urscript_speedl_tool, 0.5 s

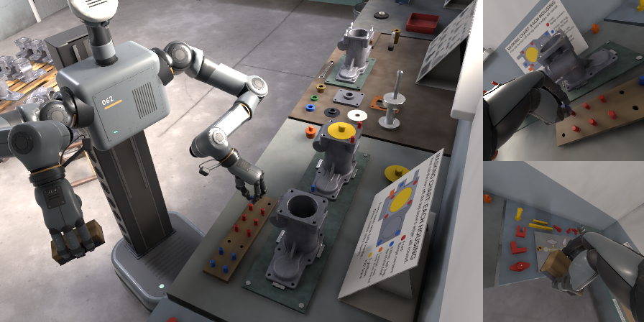R -375 661 513, -1 100 0, 41 0 -91, 42, tips 16 15 124, 26 73 125, 6 73 124, -15 73 120. L -30 931 854, 8 100 -4, -93 9 35, 3, tips 17 -36 123, 24 -55 125, 6 -56 124, -13 -41 59. Base. Camera 1040, -5 67 74, 100 7 0

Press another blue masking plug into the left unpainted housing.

speedl(in_tool([-0.001, 0.000, 0.000, 0.00, 0.00, 0.00]), a=5) # right
rq_move(184) # right
set_thumb([0.000, 0.000, 0.000]) # right
set_index([0.000, 0.000, 0.000]) # right
set_middle([0.000, 0.000, 0.000]) # right
set_ring([0.000, 0.000, 0.000]) # right
speedl(in_tool([-0.146, -0.166, 0.022, 0.01, -0.01, -0.22]), a=5) # left
rq_move(255) # left
set_thumb([0.000, 0.000, 0.000]) # left
set_index([0.002, -0.001, -0.001]) # left
set_middle([0.000, -0.002, 0.002]) # left
set_ring([0.000, 0.000, 0.000]) # left
set_base([0.000, 0.000, 0.000])
